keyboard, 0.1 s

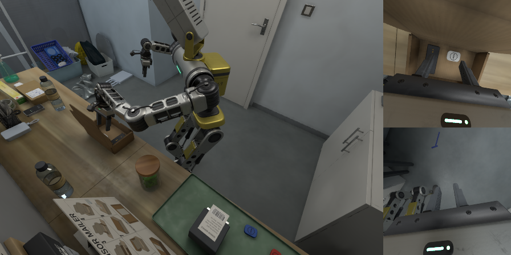R -290 713 1193, -17 98 -5, -31 0 95, 30. L -420 737 693, -19 95 -26, -81 0 58, 62. Base. Camera 1602, 5 72 69, 100 -7 0

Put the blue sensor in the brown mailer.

L> d25 r5 s13 i1
